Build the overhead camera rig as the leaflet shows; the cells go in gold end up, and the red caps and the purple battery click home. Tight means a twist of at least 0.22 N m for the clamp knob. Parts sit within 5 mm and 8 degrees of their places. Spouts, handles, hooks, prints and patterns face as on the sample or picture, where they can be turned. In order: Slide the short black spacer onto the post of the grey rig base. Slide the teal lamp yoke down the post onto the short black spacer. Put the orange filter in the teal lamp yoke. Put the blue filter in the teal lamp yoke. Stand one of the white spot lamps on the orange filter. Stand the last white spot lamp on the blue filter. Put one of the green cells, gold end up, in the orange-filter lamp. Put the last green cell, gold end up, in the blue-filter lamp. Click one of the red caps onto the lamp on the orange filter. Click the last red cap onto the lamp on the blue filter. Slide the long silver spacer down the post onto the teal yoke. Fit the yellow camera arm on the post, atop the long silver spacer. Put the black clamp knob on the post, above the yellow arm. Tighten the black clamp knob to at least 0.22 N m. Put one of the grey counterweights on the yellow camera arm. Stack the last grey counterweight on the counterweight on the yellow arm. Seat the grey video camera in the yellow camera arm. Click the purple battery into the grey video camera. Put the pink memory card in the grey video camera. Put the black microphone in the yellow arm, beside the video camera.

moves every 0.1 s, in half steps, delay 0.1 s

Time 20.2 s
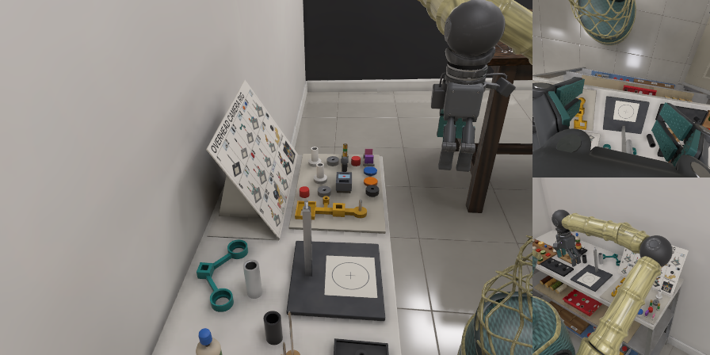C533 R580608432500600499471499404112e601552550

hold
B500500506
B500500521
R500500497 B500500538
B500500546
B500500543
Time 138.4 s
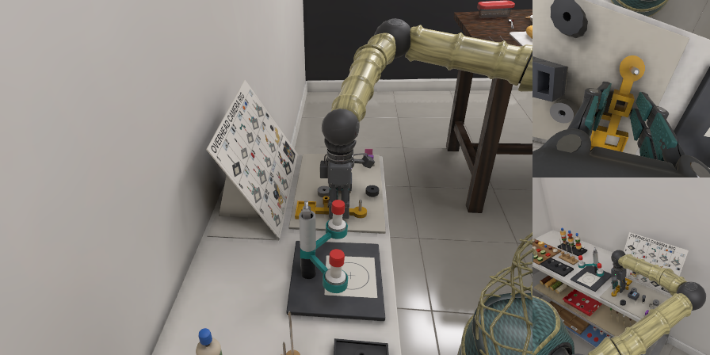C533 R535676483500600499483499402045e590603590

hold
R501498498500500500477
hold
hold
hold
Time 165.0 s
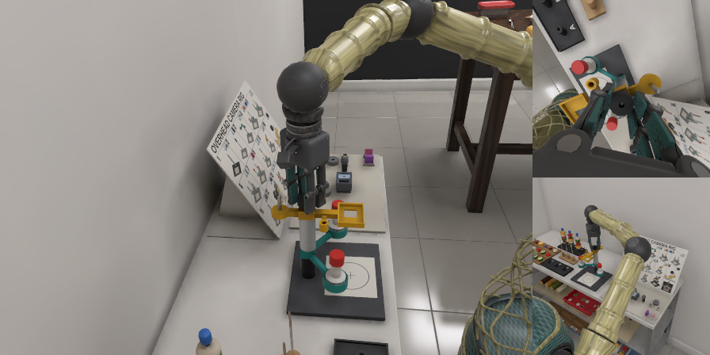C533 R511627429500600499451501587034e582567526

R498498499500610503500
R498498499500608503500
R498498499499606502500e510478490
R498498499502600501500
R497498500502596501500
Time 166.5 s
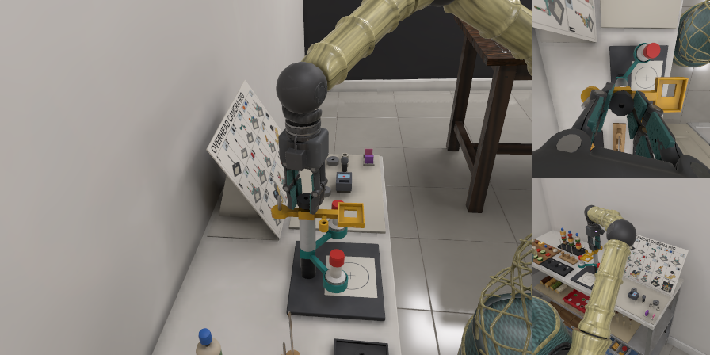C533 R510627428500600499586500448034e594546513

R502496501502534501500e543452440
hold
hold
R502496501502500501511
hold
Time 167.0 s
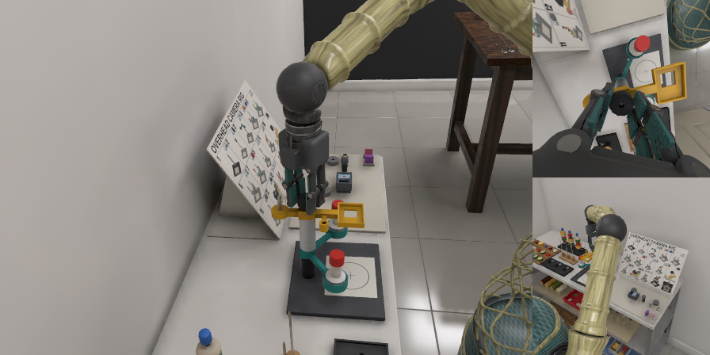C533 R510627428499600499576500436035e599541505

R502496501
hold
hold
R500500500501472498500
R500500500501430498500
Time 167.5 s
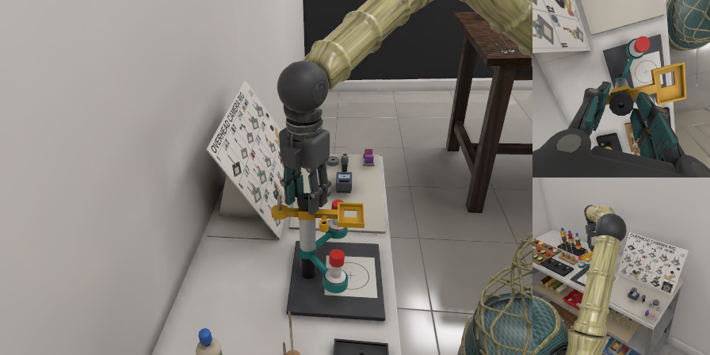C533 R511626429499600500581500442045e598541506

R500502500500402500500e465538549
R500500500500394500500
R499500502500394500500
R501500498500392500500
R501502498500392500500
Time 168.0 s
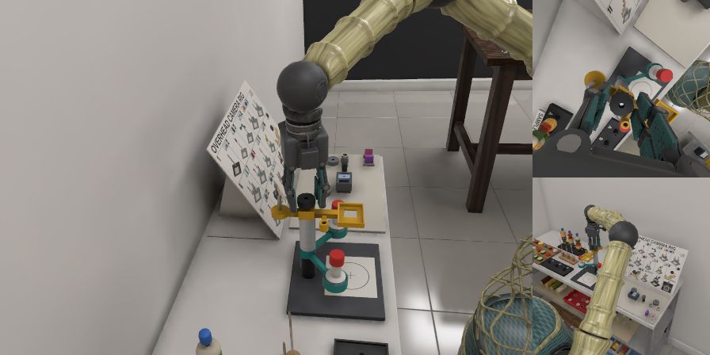C533 R511626429499600500594501533045e591550517

R500500500501394498500
R500500500501394498500
R501500498500392500500
R500500500500396500500
R499500502500402500500e488522513
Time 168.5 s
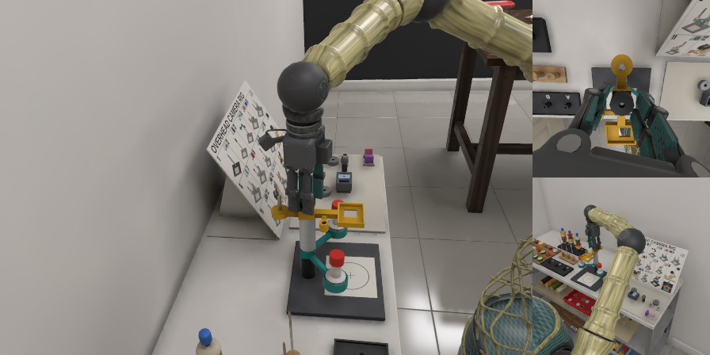C533 R510626429499600500524501597045e585559522

R500500500500404500500e492514507
R503500500501400498500
R501502498501396498500
R498502499500394500500
R500502500500394500500
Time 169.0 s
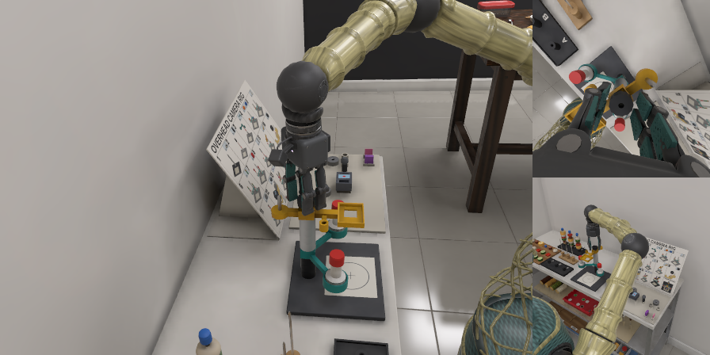C533 R510627429499600500436500577045e582565525

R503498500500392500500
R502500501501392498500
R500500500500394500500
R500500500500394500500
R500500500500392500500
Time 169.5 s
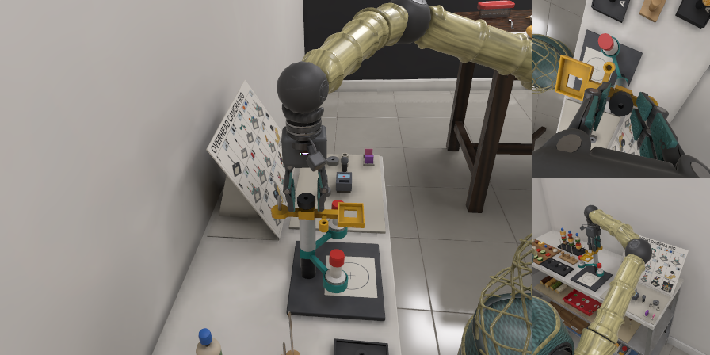C533 R510626429499600499401499488045e579573528

R501500498501392498500
R501500498501394498500
R501500498500394500500
R500500500500392500500
R500500500500392500500
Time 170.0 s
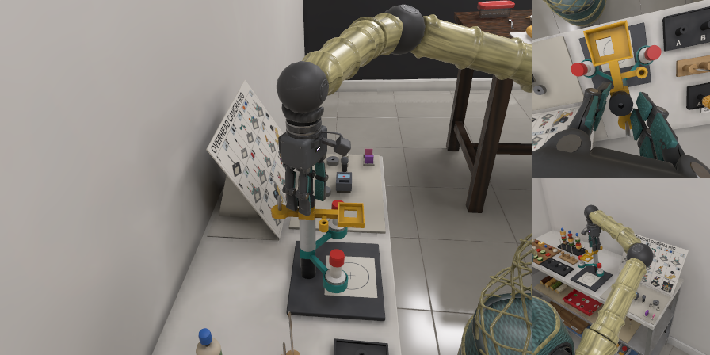C533 R511626429500600499456499410045e577579529

R501500498500394500500
R501500498500394500500
R500500500502394501500
R500500500502404501500
R501500498500434500500
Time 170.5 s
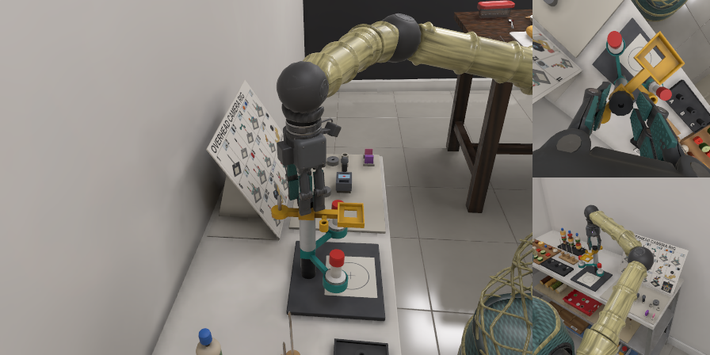C533 R510626429499600499549500413045e576584529

R500500500501460498500
R500500500500470500500
R501500498500472500500
R500498500500472500500
R501498498500470500500e491534498
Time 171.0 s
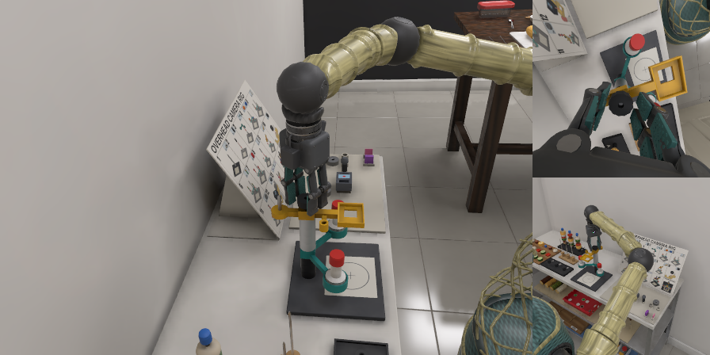C533 R510626429500600499574500432045e575585529

R501500498500472500500e481582495
R500504500500484500500e482576491
hold
hold
hold
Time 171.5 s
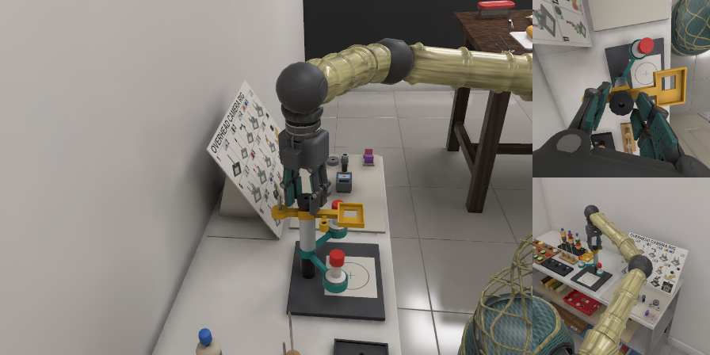C533 R511626429499600499582500443045e573597528

R499502502500500500481
hold
hold
hold
R501498498500508500500
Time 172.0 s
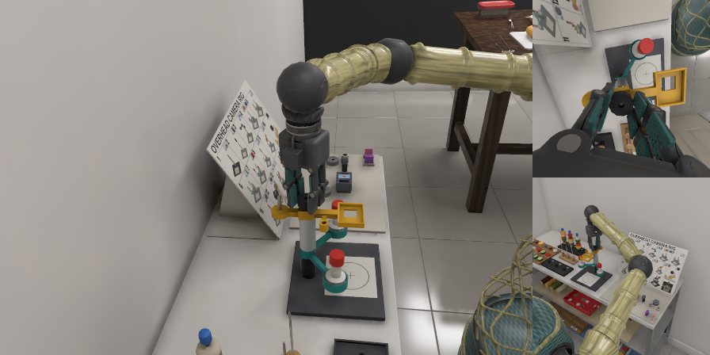C533 R510627429499600499582500443033e573597528

R501498498500542500500e509450502
R501498498500580500490e516426505
R501500498500598500500e516434502
R501498498500602500500e516442499
R501498498500604500500
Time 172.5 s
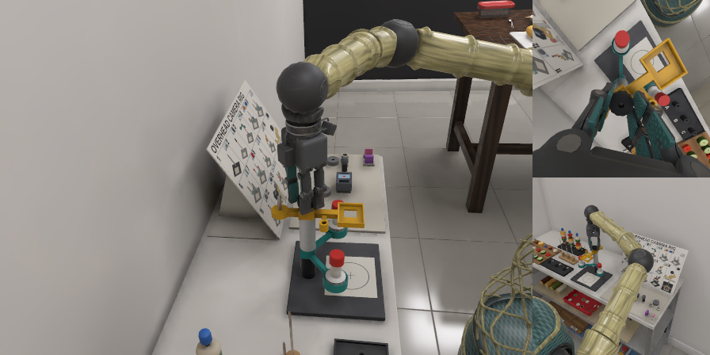C533 R510627429499600499528499404033e576583529

R501498498500606500500
R501498498500608500500
R501498498500608500500
R501498498500606500500
R501498498500606500500
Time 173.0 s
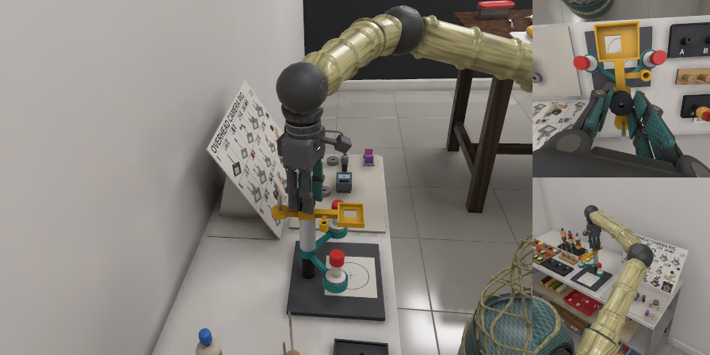C533 R510627429500600500435499424033e578577528

R501498498500608500500
R501498498500608500500
R501498498499608502500e512468494
R500498497499606502500
R500498497499606502500
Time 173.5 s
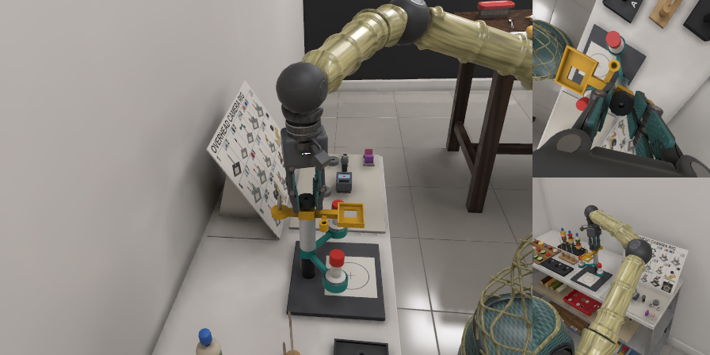C533 R511627429500600499401500513033e580571527

R500498497499608502500
R500498497499608502500
R500498497500606503500
R498498499500606503500
R498498499500608503500
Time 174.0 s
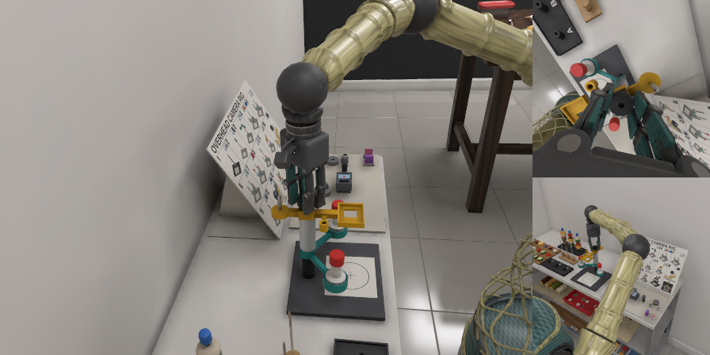C533 R511627429500600499456501590033e583564525

R498498499502604501500
R498498499502598501500e510480490
R498498499502596501500
R498498499502600501500
R498498499502606501500
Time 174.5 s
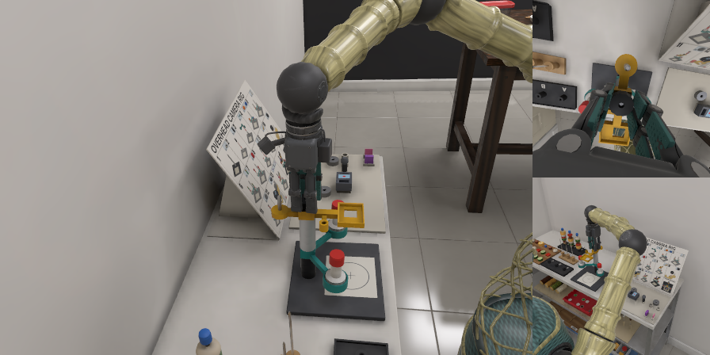C533 R511627429500600499547501588033e586557522

R498498499502608501500
R500498500502608501500
R500498500502608501500
R499498502502606501500
R500498500500606500500e527464465
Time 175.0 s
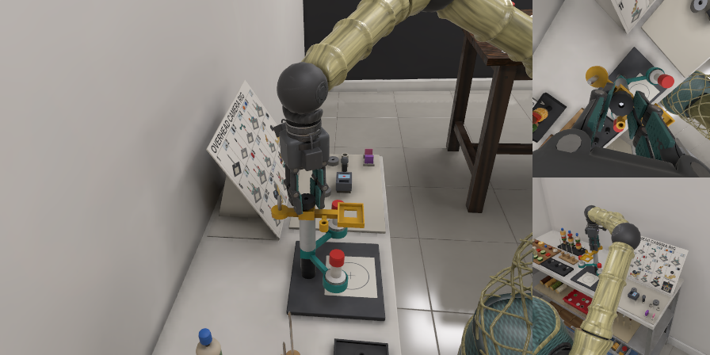C533 R511627429500600499600500509033e591549516

R500498500500608500500
R500498500502608501500e533462453
R500496500500582500500e535464451
R500496500500540500500
hold
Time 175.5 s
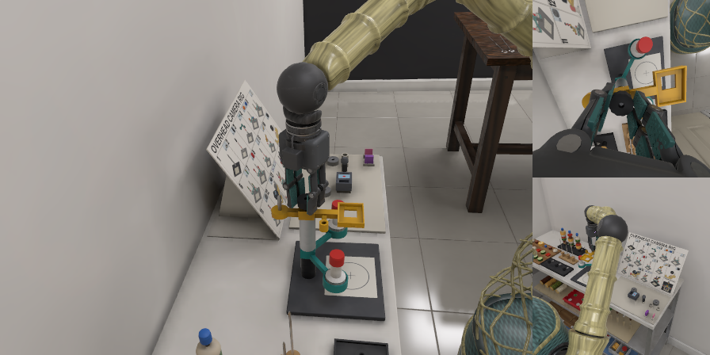C533 R510627429499600499577500437033e599541505

hold
hold
hold
R499496502500500500512
hold
R502498501
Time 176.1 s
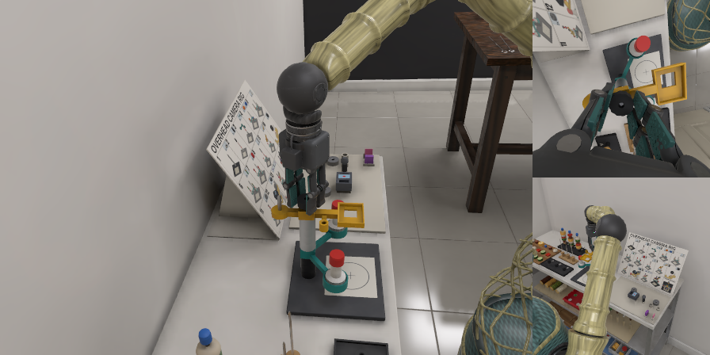C533 R510627429499600499577500436045e599541505

hold
R501500498500476500500
R501500498500434500500
R500502500503404500500
R500502500503394500500e463544549
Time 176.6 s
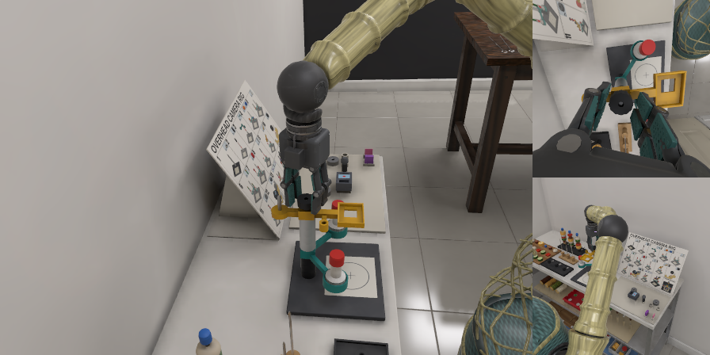C533 R511627429499600499593500463045e596544509

R501500498500394500500
R499500502498394499500
R500500500500392500500
R501500498500392500500
R500502500500394500500
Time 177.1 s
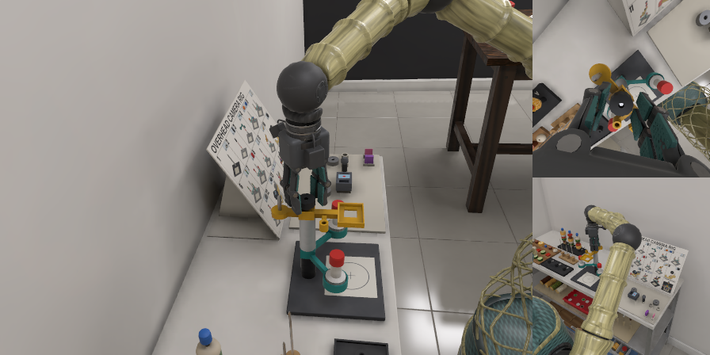C533 R510627428499600499581501558045e588554520

R500502500501394498500
R501500498501396498500
R501500498500402500500e492518511
R502500501500404500500
R502500501500400500500
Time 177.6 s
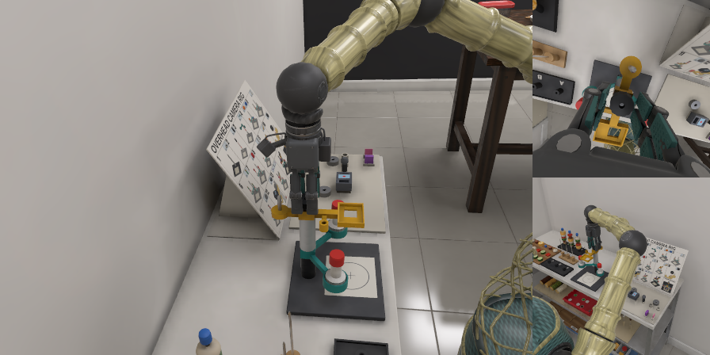C533 R510627429499600500500500600045e584561523

R498500499500396500500
R498500499500394500500
R501500498500394500500
R503500500501394498500
R500502500501392498500
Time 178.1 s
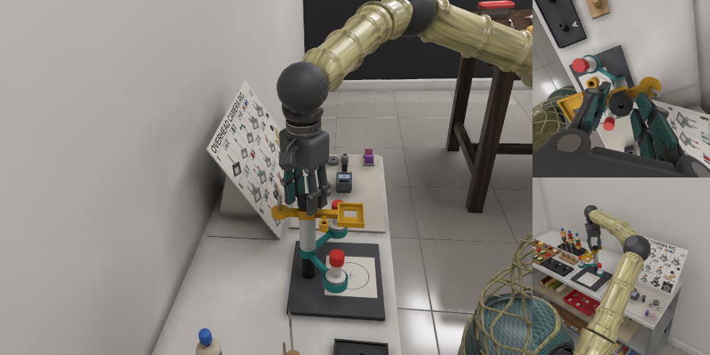C533 R511627429499600499417500556045e581569526

R500500500500392500500
R500500500500394500500
R500498500500394500500
R501502498500392500500
R501500498500392500500
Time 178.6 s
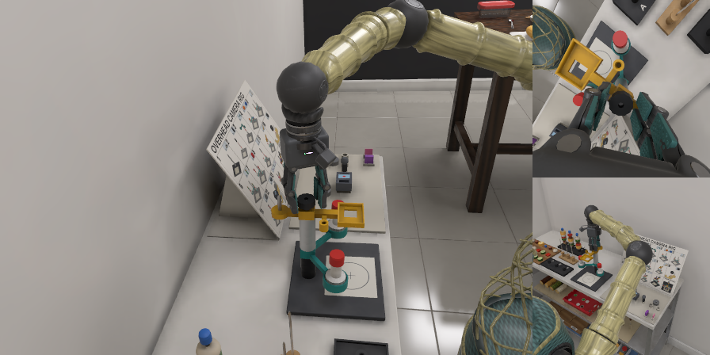C533 R510627429499600499408499461045e578576528

R501500498501394498500
R500500500502394501500
R501500498500392500500
R502500501500392500500
R500500500500394500500
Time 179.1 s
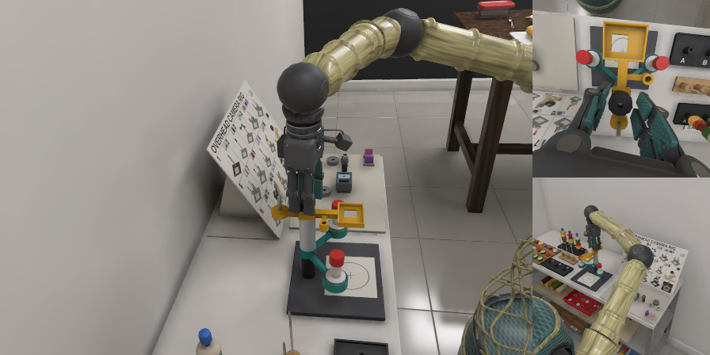C533 R511627429500600499483499401045e576582529

R500500500502394501500
R501500498501402498500
R500500500501430498500
R500500500500456500500
R501500498500468500500
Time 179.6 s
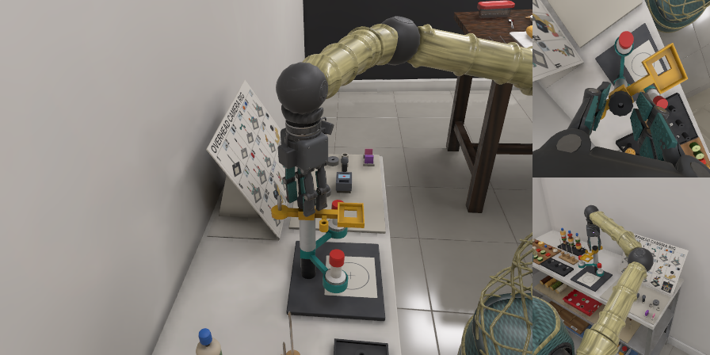C533 R510627429500600500560500420045e575585529

R501500498500470500500
R500500500500470500500
R501500498500470500500e488546499
R500498500500474500500e482582497
hold
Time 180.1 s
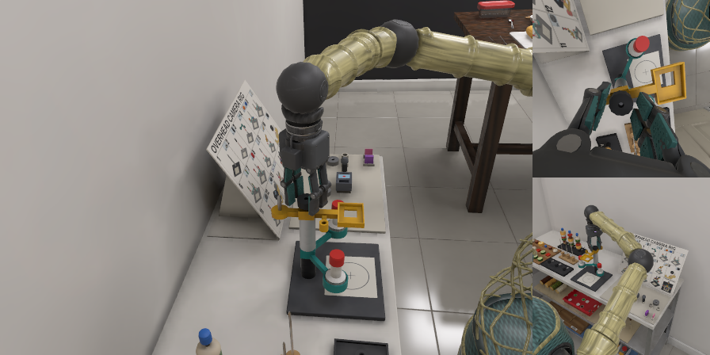C533 R511626428500600499580500440045e573594529

Re497522498
hold
R503500500
hold
hold
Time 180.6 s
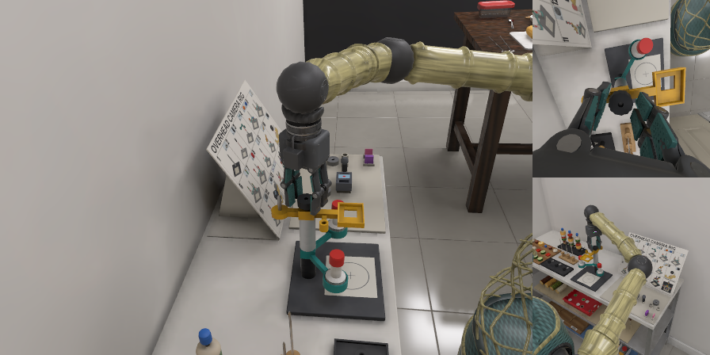C533 R510627429500600499582500442045e573597528

hold
R500502500
hold
hold
hold
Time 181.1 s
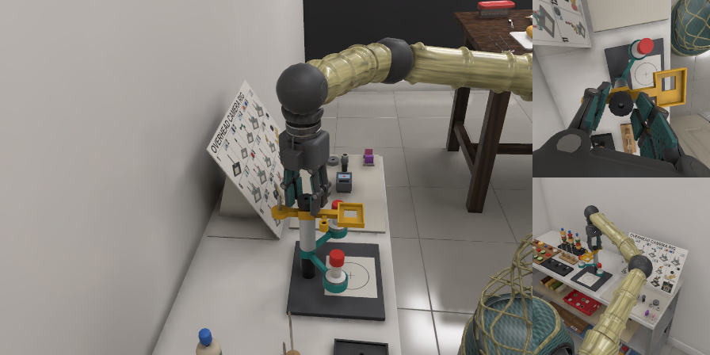C533 R510627429500600499582500442045e573597528

R500498500500500500481
hold
hold
hold
R501500498500514500500e503484502
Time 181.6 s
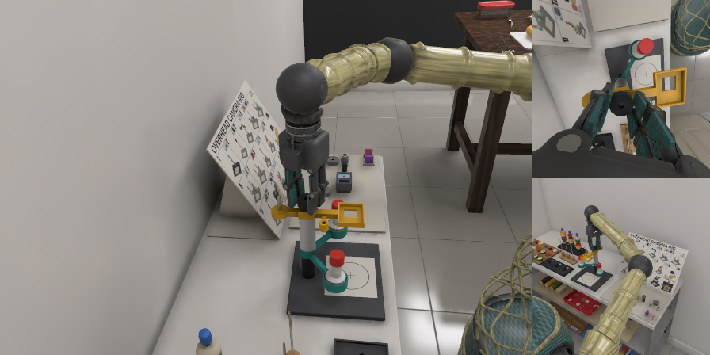C533 R510627429500600499582500442033e573597528

R501500498500554500500e512444507
R500500500500588500490e514438505
R502500501502600501500e513448502
R500500500502602501500e516446499
R500500500502604501500
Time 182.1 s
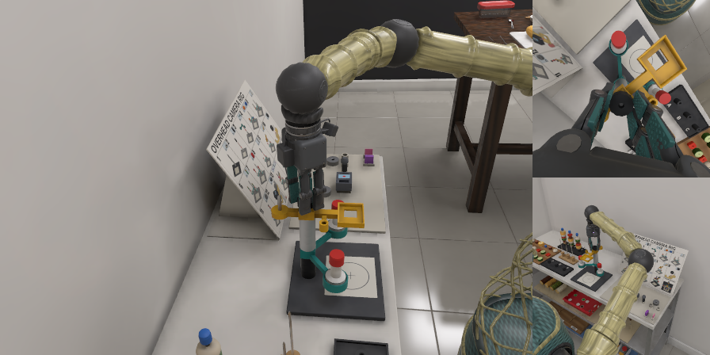C533 R510627429500600499522499403033e576583529

R500500500502606501500
R500500500502606501500
R500500500502608501500
R500500500502608501500
R500500500500606500500
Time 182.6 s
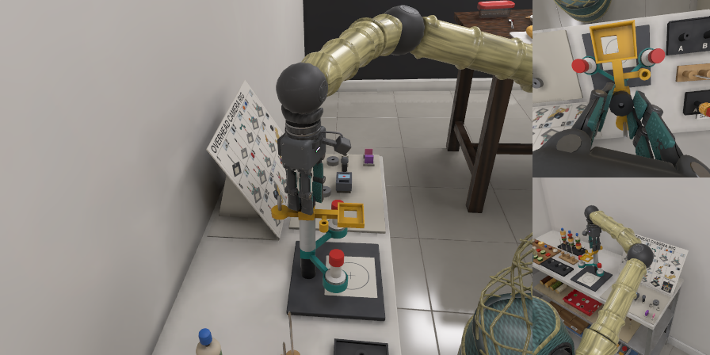C533 R510627429500600499431499428033e578577529

R500500500500606500500
R500500500502608501500
R500500500500608500500
R500500500500608500500
R500500500500606500500
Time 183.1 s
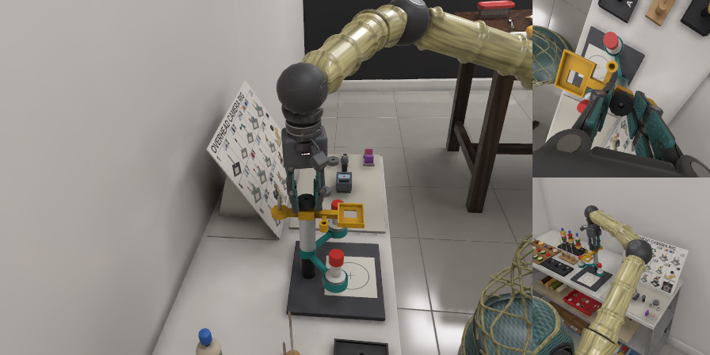C533 R511627429500600499402500519033e580571527

R500500500500606500500e514466488
R500500500500608500500
R500500500500608500500
R500500500500606500500
R500500500500606500500
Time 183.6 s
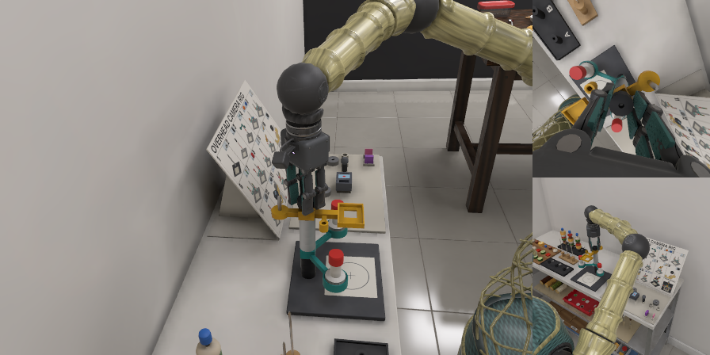C533 R511627429500600499462501592033e584563524

R500500500500600500500e510480490
R500500500500596500500
R499500502500598500500
R499498502500604500500
R499498502500606500500
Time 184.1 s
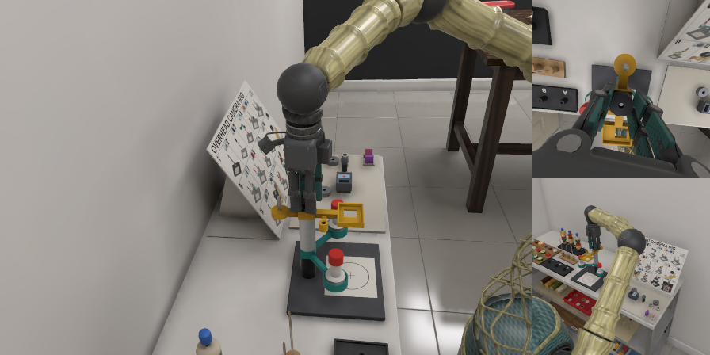C533 R511627429500600499552501586033e587557521

R499498502500606500500
R499498502502608501500
R499498502502608501500
R499498502502608501500
R499498502502606501500
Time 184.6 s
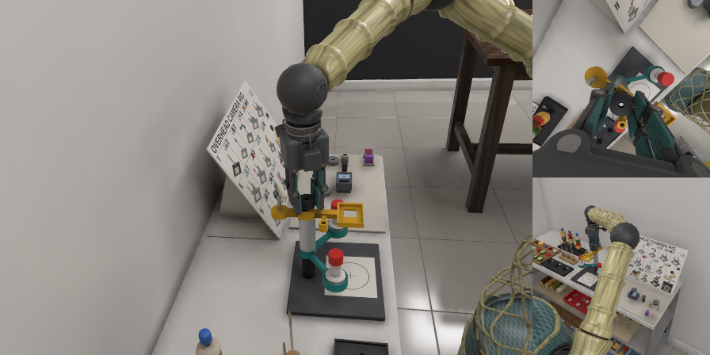C533 R511627429500600499600500504033e592549515

R499498502502586501500
R500500500500466500500
hold
hold
hold
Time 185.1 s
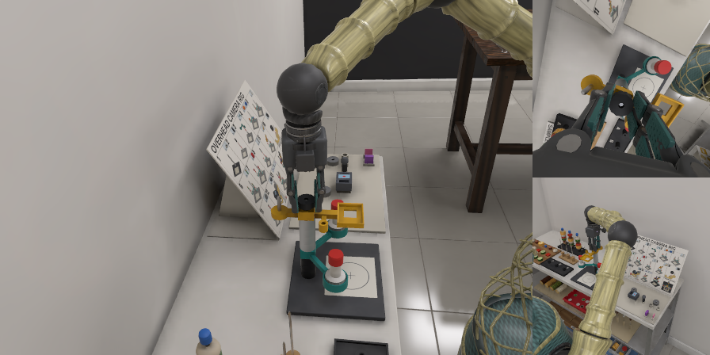C533 R511627429500600499600500498033e592548514

hold
R500500500500510500500
R500500500500524500500
R500500500500532500500
R500500500500532500500
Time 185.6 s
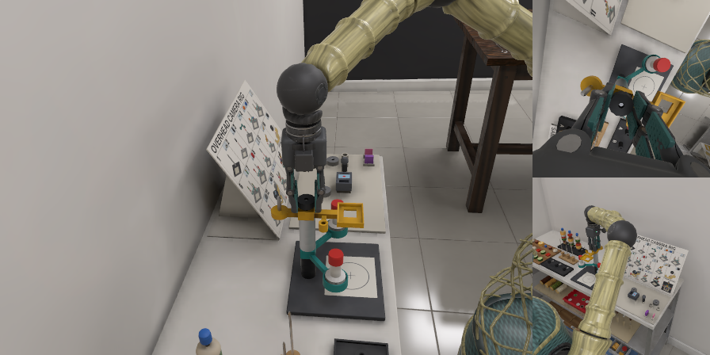C533 R511627429500600499599500486033e593547513

R500500500500522500500
hold
hold
R500500500500504500514
hold
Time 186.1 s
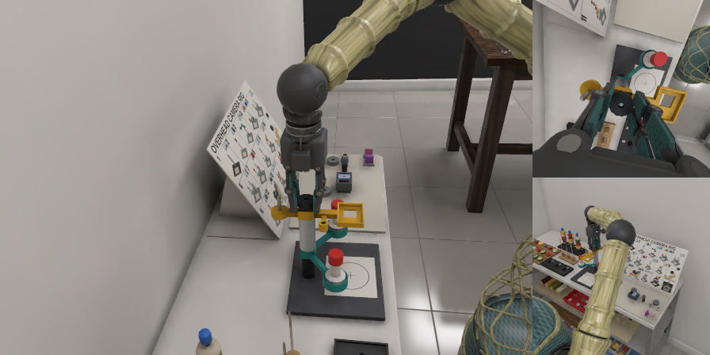C533 R510627429500600499597500477038e594547513

hold
R500498500500500500500
hold
hold
hold
R501486498
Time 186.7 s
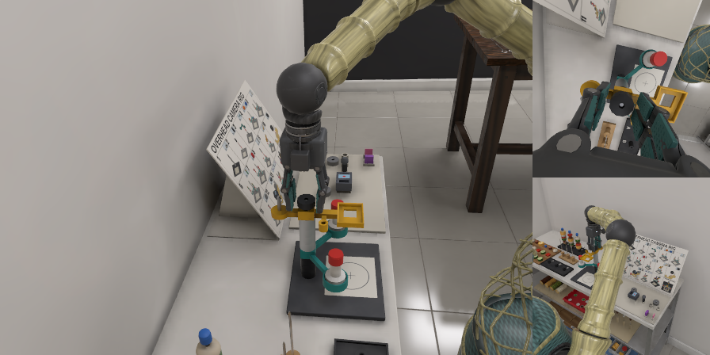C533 R510627429500600499597500476047e594547513

R502470501500500500505
R501454508500498500500
R500450517500496500500
R498472536500488500500
R498502556500478500500
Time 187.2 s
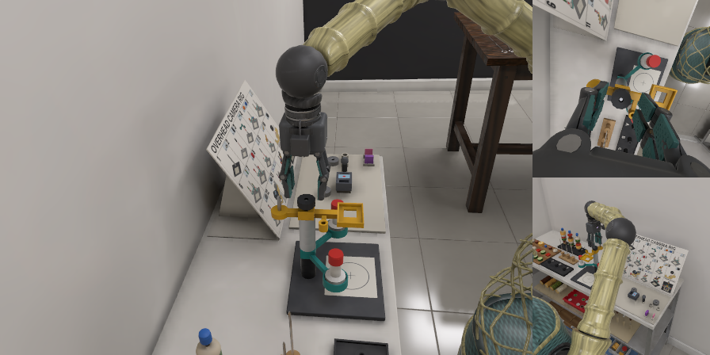C533 R510618431500600499598500479052e596543516

R498530576500460500500
R496544588500444500500
R497550593500436500500
R499552594500432500500
R504552594501430498500
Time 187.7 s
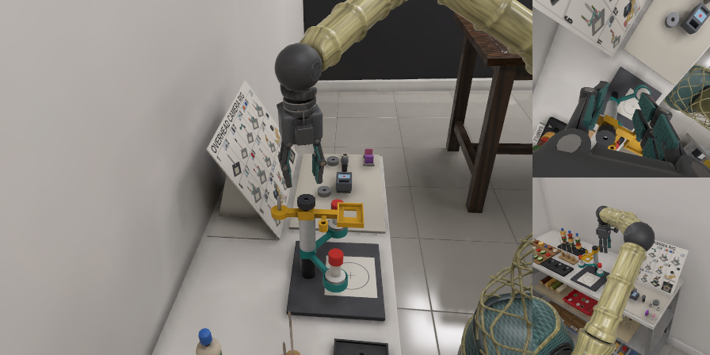C533 R510627453499600499597501524052e593548540

R508554592501430498500
R513554592500432500500
R518554592500432500500
R524552591500430500500
R528554589500430500500
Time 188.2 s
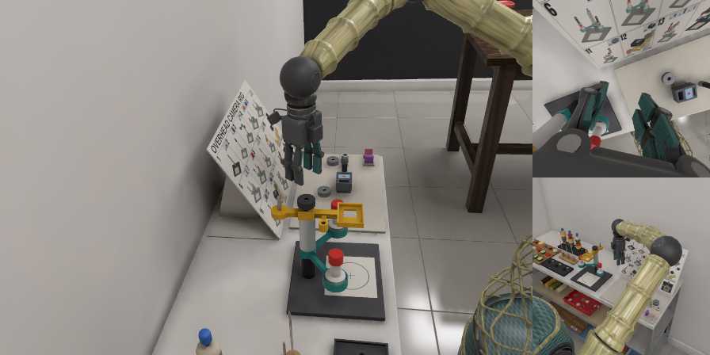C533 R513642478499600499563502578052e594557566

R532552587500432500500
R536552585501432498500
R540552583501436498500
R542554574500444500500
R530560553500464500500
